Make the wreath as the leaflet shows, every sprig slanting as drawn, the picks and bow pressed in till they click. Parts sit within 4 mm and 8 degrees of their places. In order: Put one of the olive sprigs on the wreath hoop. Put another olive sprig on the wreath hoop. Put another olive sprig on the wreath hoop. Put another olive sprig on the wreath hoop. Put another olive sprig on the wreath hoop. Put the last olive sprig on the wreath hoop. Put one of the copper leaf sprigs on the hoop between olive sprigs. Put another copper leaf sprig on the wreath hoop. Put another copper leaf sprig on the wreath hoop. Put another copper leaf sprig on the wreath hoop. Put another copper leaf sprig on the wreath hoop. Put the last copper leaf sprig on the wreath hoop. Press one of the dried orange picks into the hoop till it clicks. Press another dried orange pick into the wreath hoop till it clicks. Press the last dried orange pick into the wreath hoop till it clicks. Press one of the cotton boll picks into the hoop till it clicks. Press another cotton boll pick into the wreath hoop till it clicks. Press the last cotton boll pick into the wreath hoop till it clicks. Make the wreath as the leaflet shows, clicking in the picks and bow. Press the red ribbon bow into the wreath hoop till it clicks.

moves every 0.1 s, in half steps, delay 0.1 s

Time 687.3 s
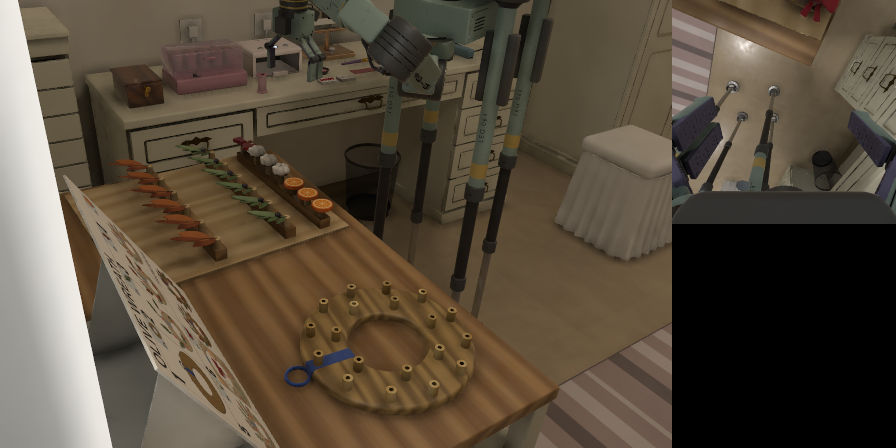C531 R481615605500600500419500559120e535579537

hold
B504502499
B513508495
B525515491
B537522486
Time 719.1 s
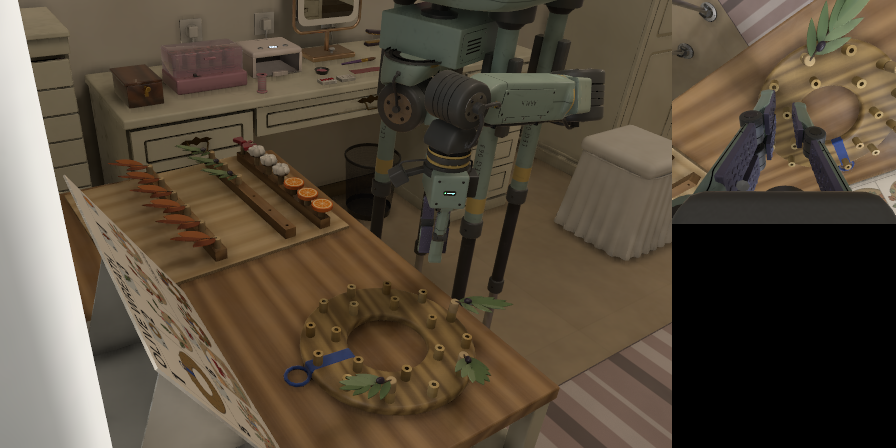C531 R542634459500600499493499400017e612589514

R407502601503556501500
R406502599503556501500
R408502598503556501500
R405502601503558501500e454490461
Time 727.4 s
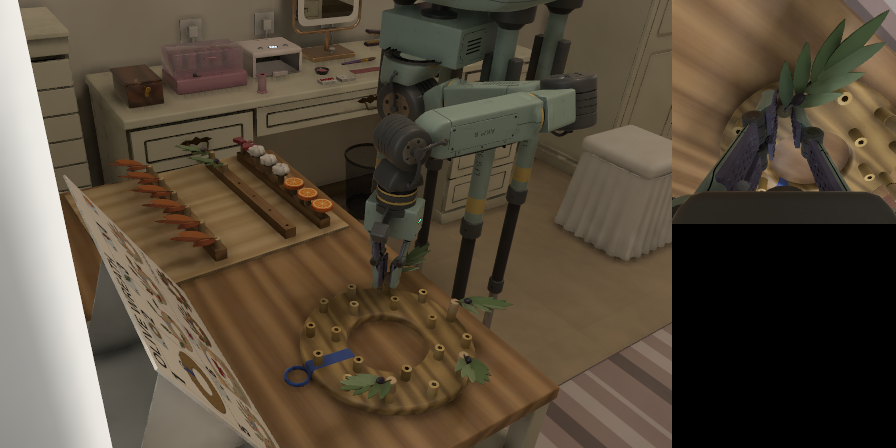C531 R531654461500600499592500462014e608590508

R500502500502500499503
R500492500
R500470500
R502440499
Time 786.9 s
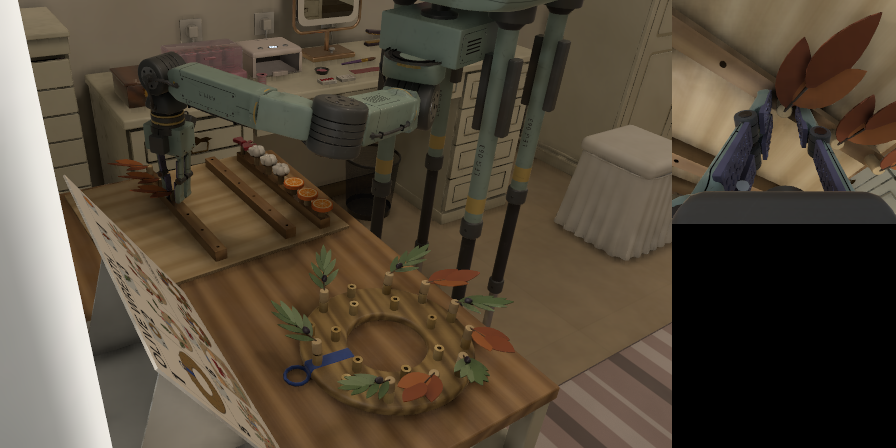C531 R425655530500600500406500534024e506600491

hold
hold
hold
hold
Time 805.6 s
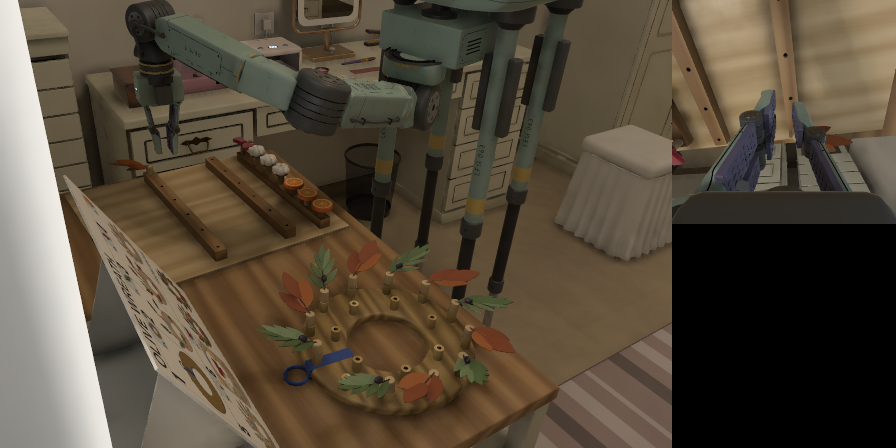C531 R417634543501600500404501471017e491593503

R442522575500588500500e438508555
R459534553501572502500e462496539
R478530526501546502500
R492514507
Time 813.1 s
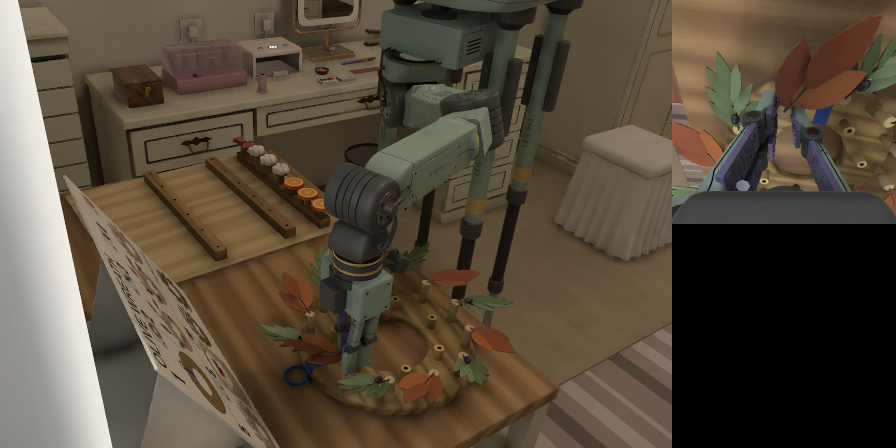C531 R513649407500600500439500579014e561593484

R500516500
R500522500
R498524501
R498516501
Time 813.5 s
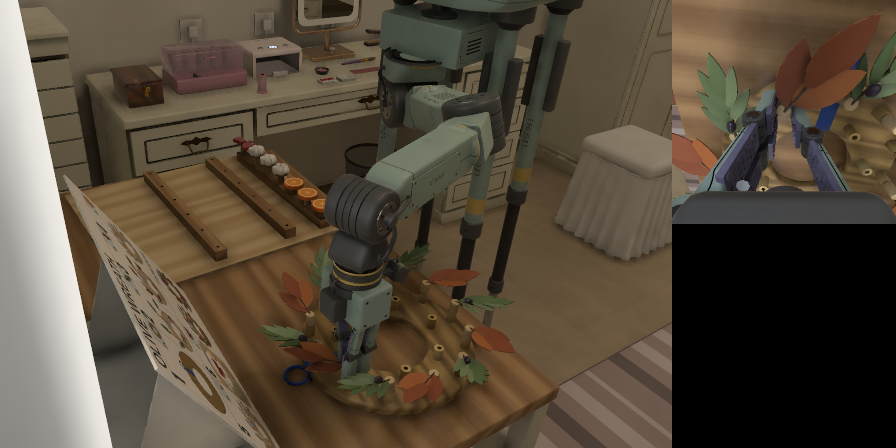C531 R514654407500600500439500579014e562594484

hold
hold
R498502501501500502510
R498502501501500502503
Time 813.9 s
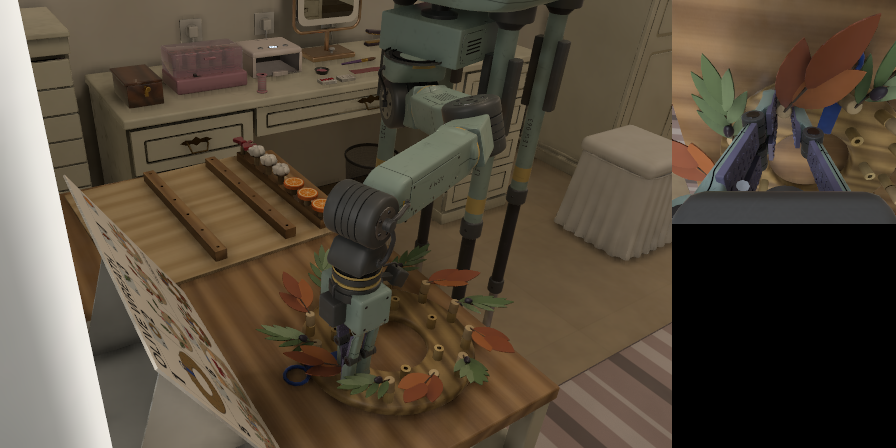C531 R513654407500600500439500579016e562595484

R500490500500500500500
R500472500
R500444500
R500414500
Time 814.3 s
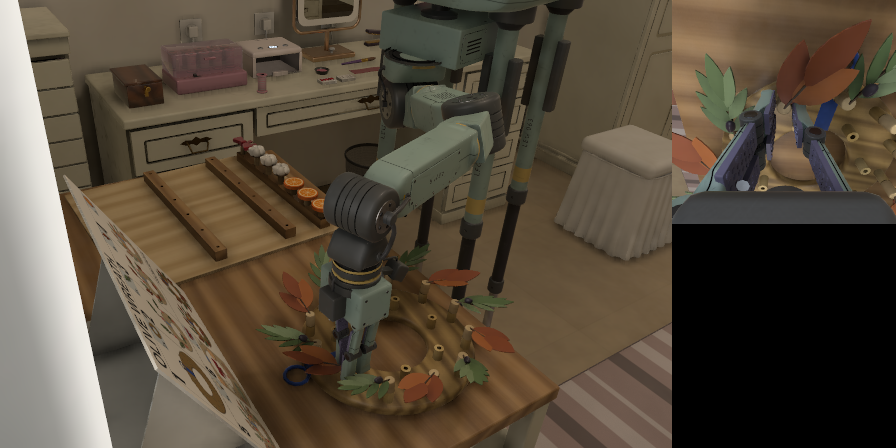C531 R513648407500600500439500579017e561592484

R500418500
R499458503
R500492500
hold
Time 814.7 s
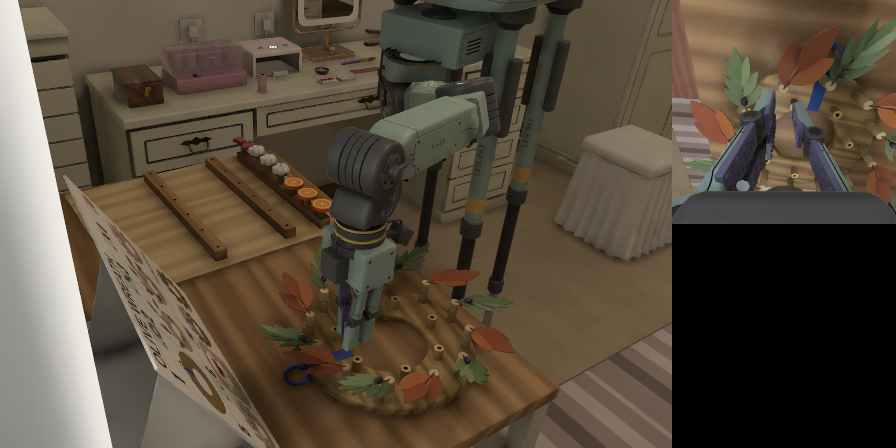C531 R513638408500600500439500579017e558588485

hold
hold
R497498529500514500536
R493498563500528500500
R491496599500538500500
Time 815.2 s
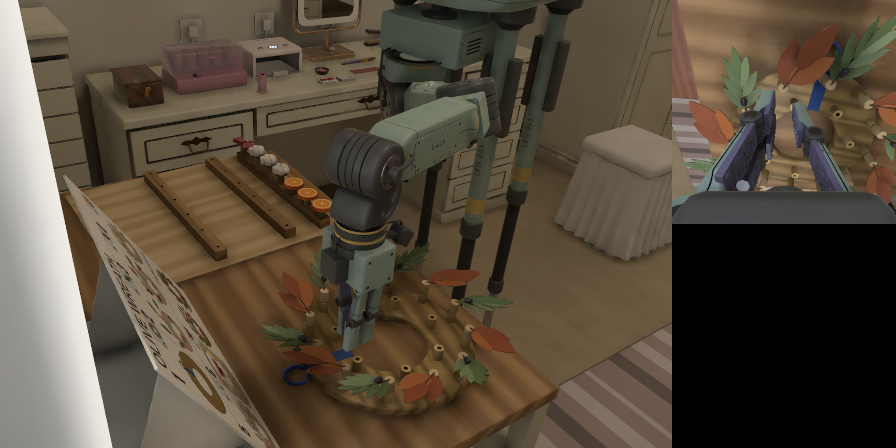C531 R513638411500600500445500583018e565585487

R488496619500544500500
R486498631502546499500e580476538
R486500635503546501500e572490533
R484502636503550501500e566514525
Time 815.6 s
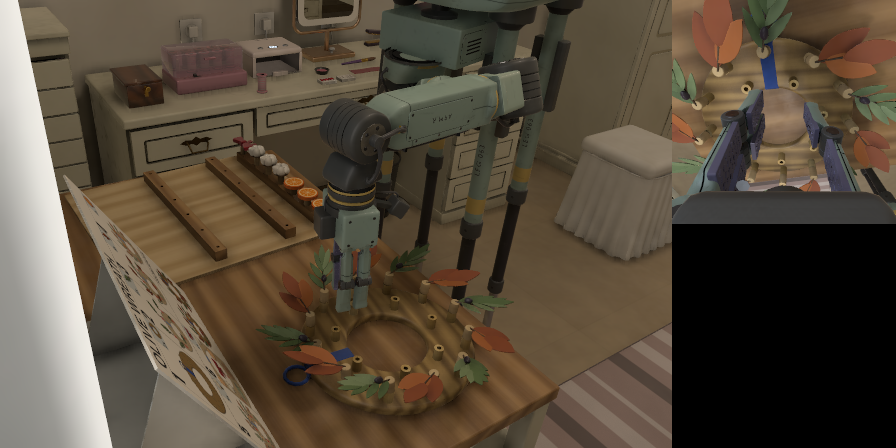C531 R510637436501600499473501596049e582580495

R485500633503550501500e553518519
R486500635504552500500e543508521
R487498633504552498500e532500519
R487500637504552498500
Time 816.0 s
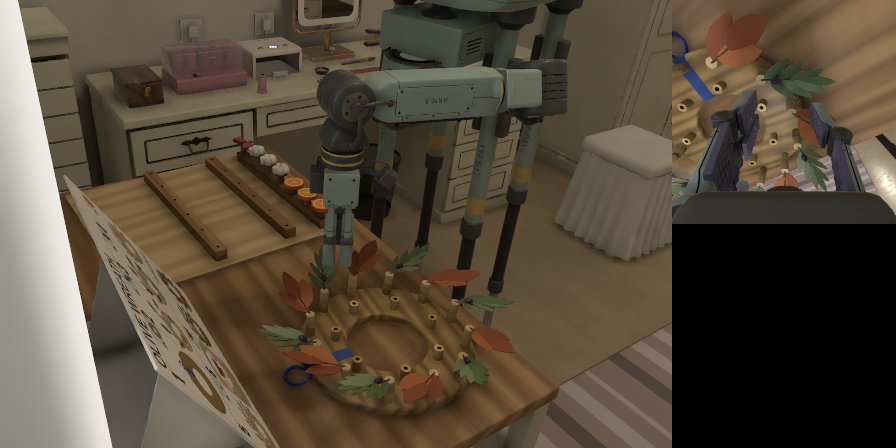C531 R508637464500600499509501600053e592581500

R484500636502552499500
R485502633503552501500
R486502635504552500500
R486502635504552498500e492504490
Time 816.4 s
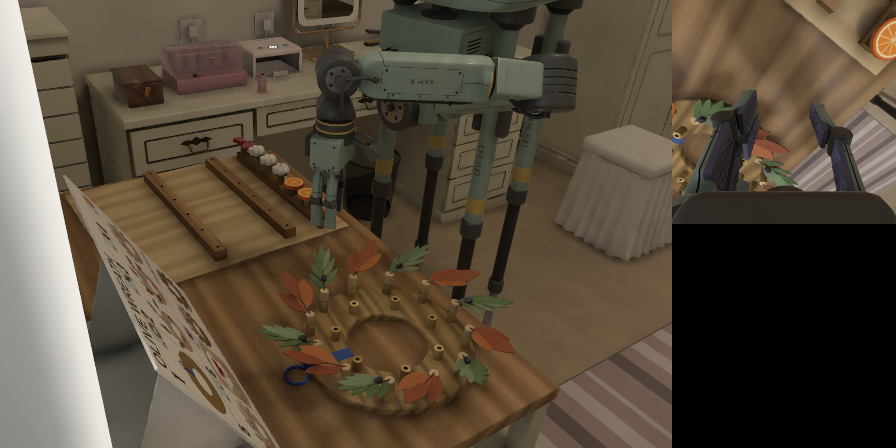C531 R505637492500600499545501589053e595581502

R486504629502550499500e480506482
R488514604503542501500
R491522577504532500500
R495516541504518498500
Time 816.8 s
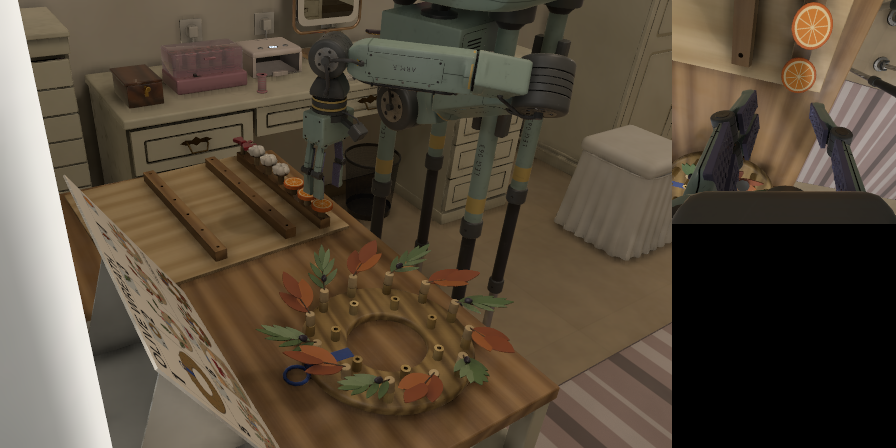C531 R502639516500600499571501570053e590582498

hold
hold
hold
R498524501
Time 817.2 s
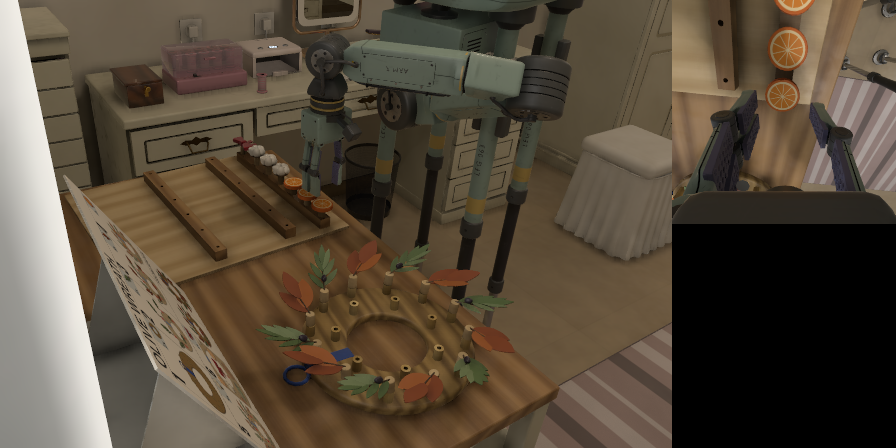C531 R502640520500600500575500566053e589582498

R498548501501502502500
R497554499
R497546499
R500532500
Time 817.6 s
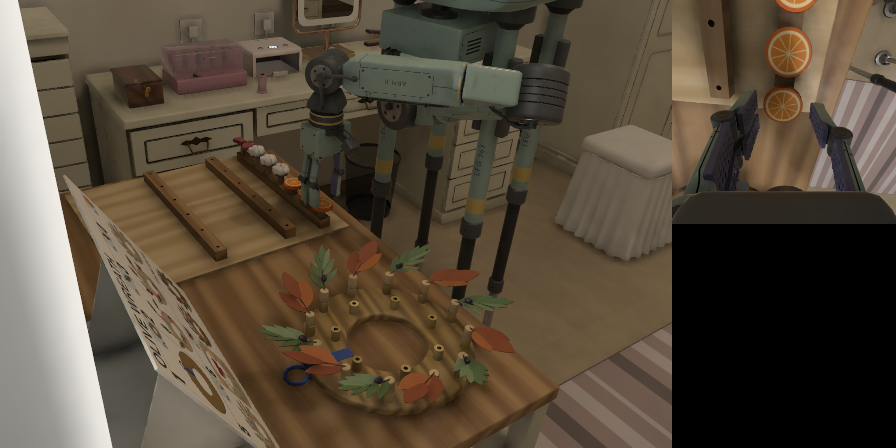C531 R502649519500600500576500566053e589585496

R500518500
R500508500
R500502500
hold
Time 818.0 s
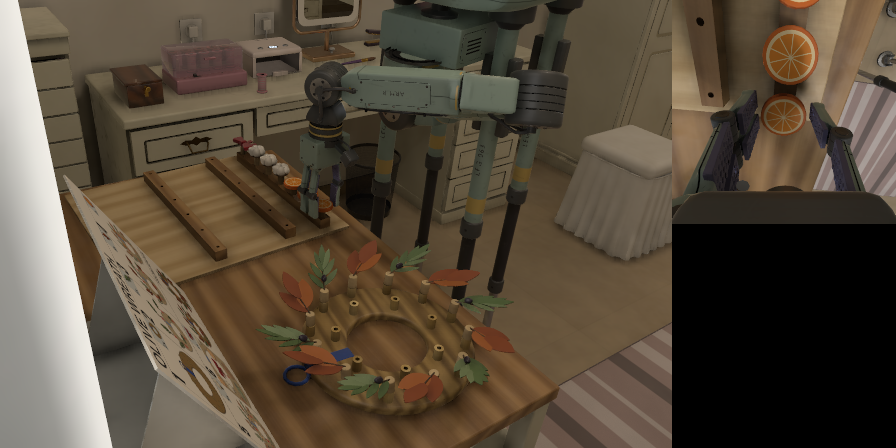C531 R502653520500600500575500566053e589586496

hold
R500500500500500500460
R500500500500500500460
R500500500500500500460
R500500500500500500460
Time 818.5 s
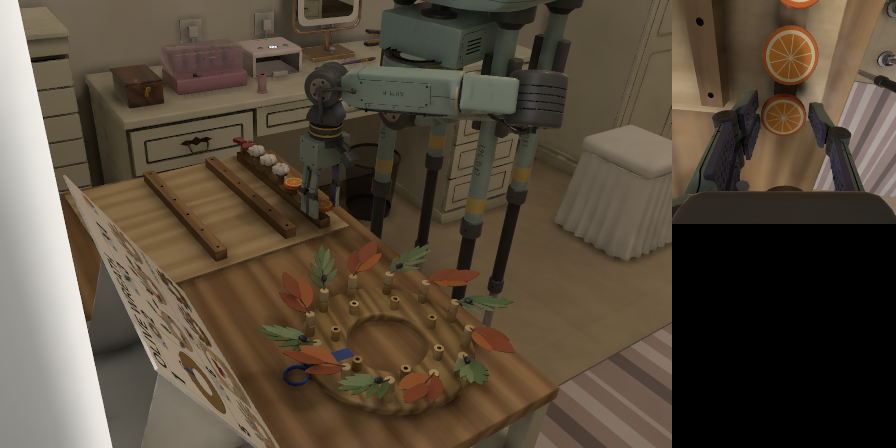C531 R502653520500600500575500566044e589586496

R500500500500500500490
R500500500500500500490
R500500500500500500490
hold
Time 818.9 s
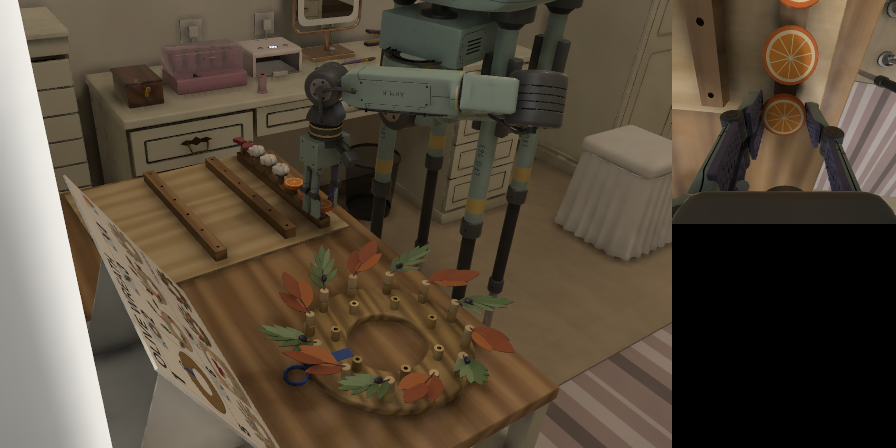C531 R502653520500600500576500566041e589586496

R500488500
R500468500
R500444500e501484508
R500422500e500478511
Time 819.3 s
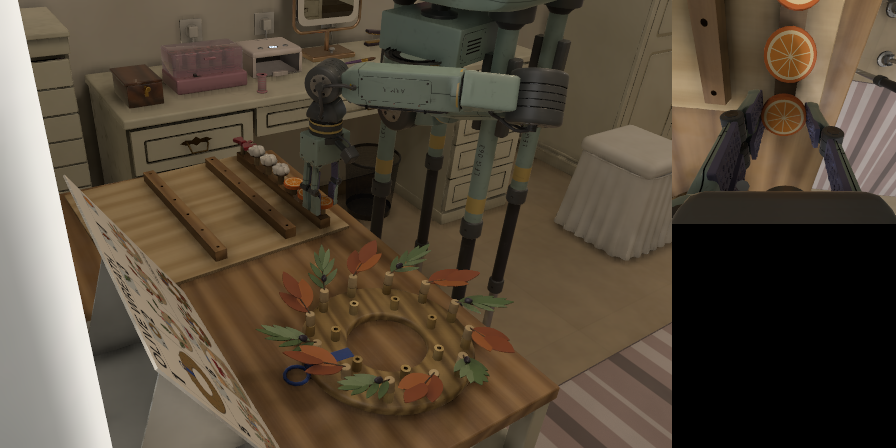C531 R502648520499600500575501566041e589584497

R507418486e506482515
R518426465499502498500e520492518
R531446438501504497500e532512515
R540468412502506499500
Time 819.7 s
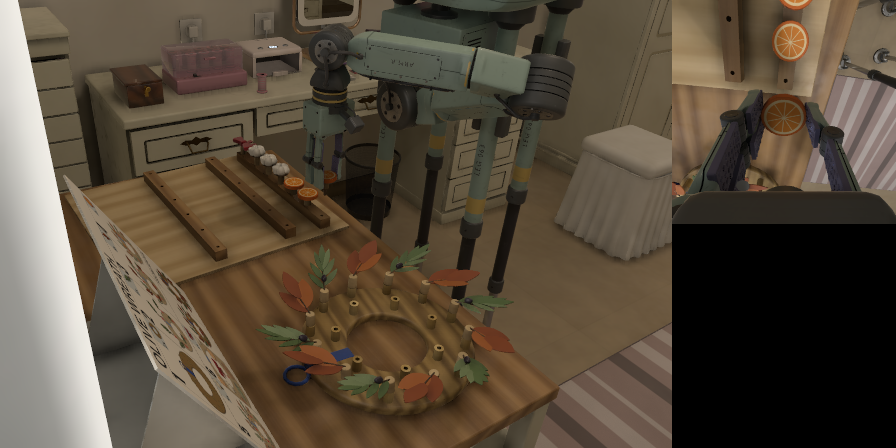C531 R504632515499600500576501565041e594583500

R546488397500506500500
R551498393499506498500
R550500395497506499500e535504527
R550502395497506499500e528496525
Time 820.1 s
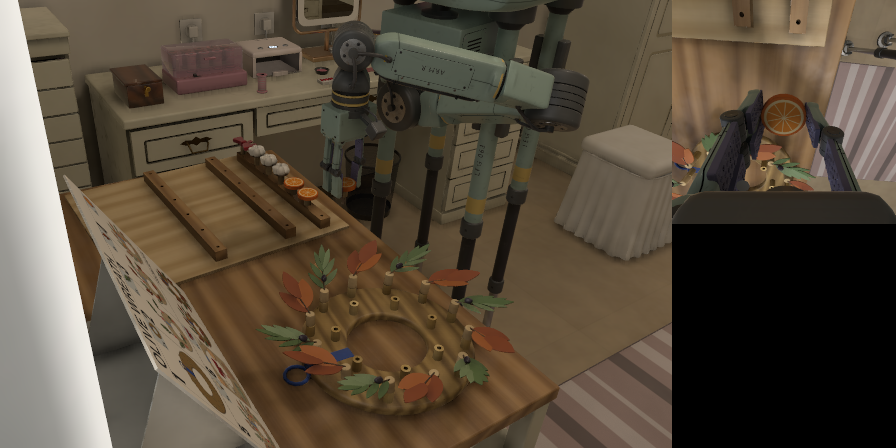C531 R514629494499600501579500561041e602589504

R551500393497508499500
R551502393497508499500
R552504390499506498500e506490510
R551504393497506499500e501482508
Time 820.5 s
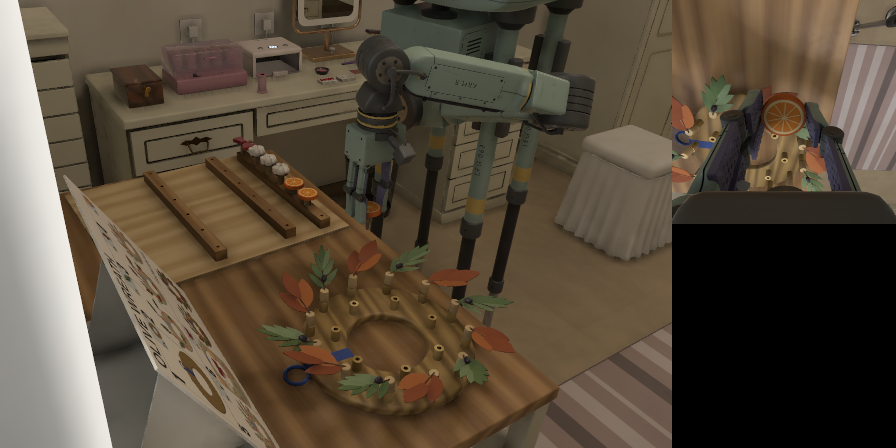C531 R524630472499600501582500557041e605589506

R546506406497506499500
R535512427497506499500
R523514452
R511508478
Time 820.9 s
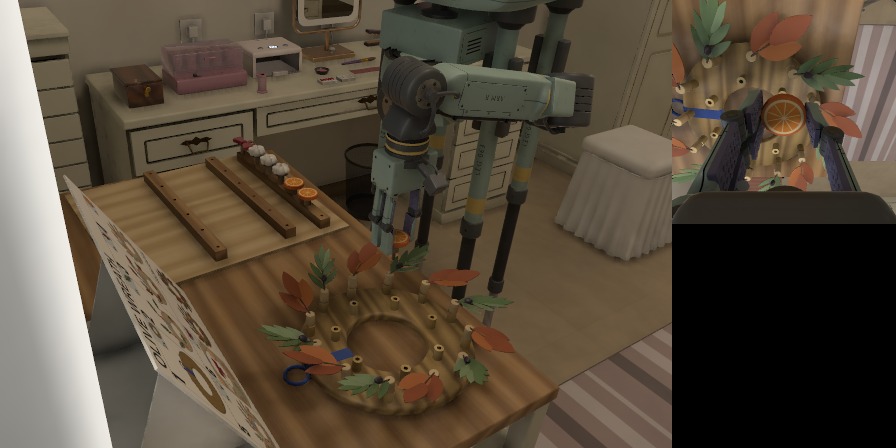C531 R533631454500600501584500554041e604590505

R502504495
hold
hold
R501540497
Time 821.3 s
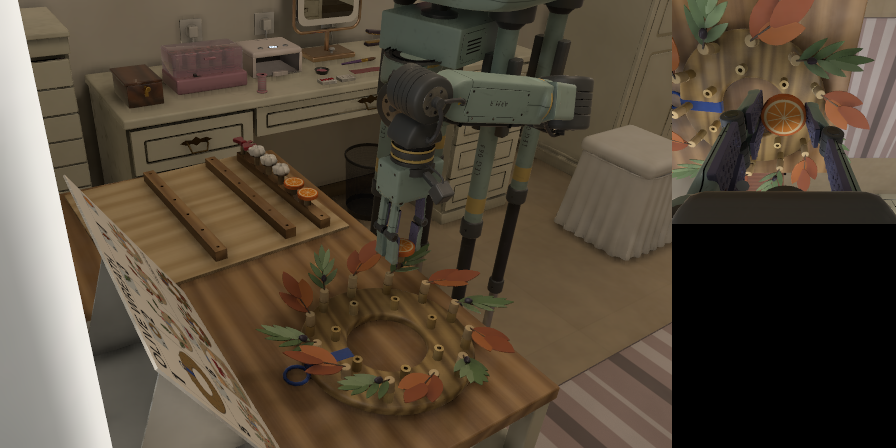C531 R533632452500600500584500554041e604590505

R501574497
R502576499
R500548500
R499526503
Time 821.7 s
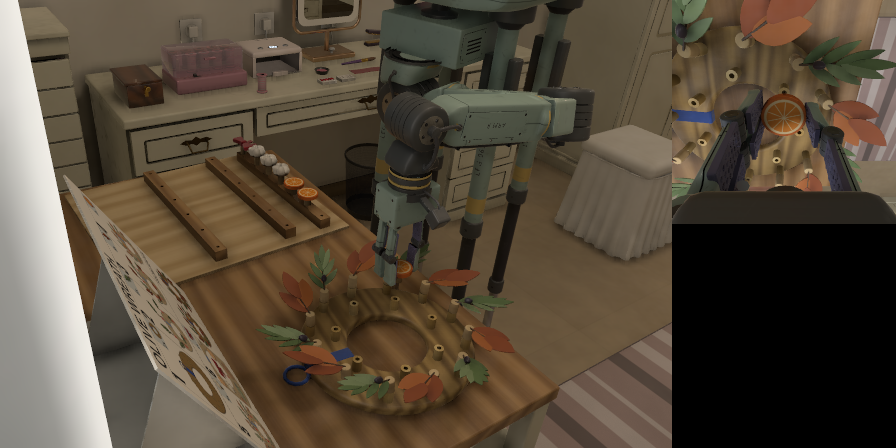C531 R533645452500600500584500554041e606596504

R500518500
R500512500
R500508500
R500504500
